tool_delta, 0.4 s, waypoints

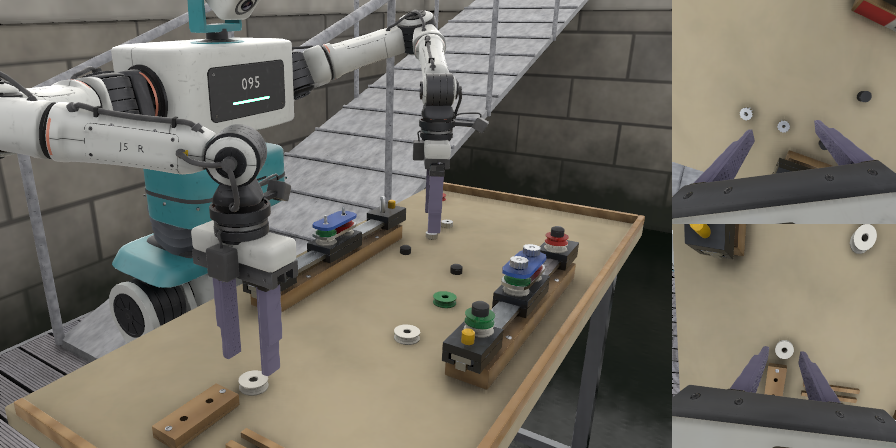R -113 414 651, 0 100 0, 81 0 -58, 56. L 195 414 1163, 0 100 0, -10 0 -100, 112. Base. Camera 463, 0 34 94, 100 1 0

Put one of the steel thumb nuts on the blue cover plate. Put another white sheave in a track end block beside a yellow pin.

R501502535 L500499533500500500460 B500500500
